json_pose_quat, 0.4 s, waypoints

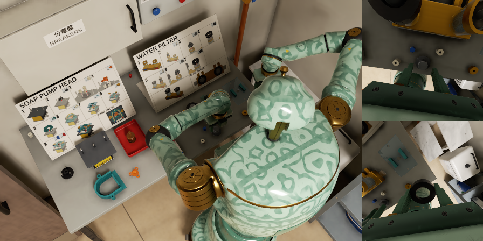R 382 -289 140, -2 0 -100, -31 -95 0, 56. L 359 -42 56, 0 0 -100, 0 -100 0, 46. Base. Camera -229 424 1502, 42 -21 -88, -49 -87 -2
{"right": {"position": [0.382, -0.289, 0.140], "rotation": [0.001, 0.988, -0.157, -0.008], "gripper": 0.056}, "left": {"position": [0.359, -0.042, 0.056], "rotation": [0.001, -1.000, 0.000, 0.000], "gripper": 0.046}, "base": [0.000, 0.000, 0.000]}

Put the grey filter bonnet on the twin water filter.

{"right": {"gripper": 0.046}, "left": {"position": [0.360, -0.042, 0.024]}}
